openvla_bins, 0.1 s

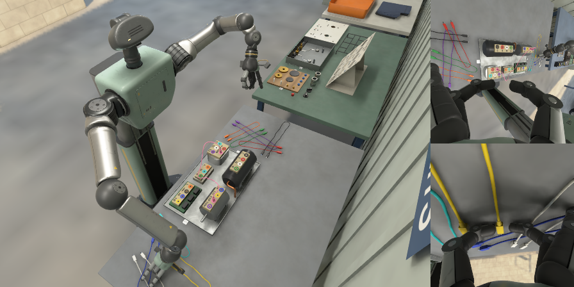R -236 522 1219, -31 50 81, -52 62 -58, 20, tips 0 -20 128, 23 103 129, 0 18 131, -23 101 131. L 160 -262 1331, -6 96 25, -54 18 -82, 22, tips 0 21 129, 23 -103 129, 0 -19 130, -23 -100 132. Base. Camera 1247, -4 -66 -75

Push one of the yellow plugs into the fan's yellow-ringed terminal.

128 128 128 128 128 128 31 128 131 128 128 128 128 128 126 128 128 128 128 128 128 128 128 128 128 45 128 128 128 128 128 128 128 128 128 128 128 128 128 128 128
